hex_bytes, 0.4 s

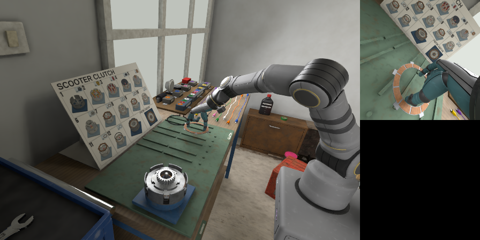R 98 394 728, 0 100 0, -93 0 37, 38, tips 13 4 105, 13 74 106, 5 36 60. Base. Camera 1279, 3 45 89, 100 -7 0

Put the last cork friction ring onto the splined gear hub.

CCB7D074E7FB8137536CD800800800800800800800800800800800800
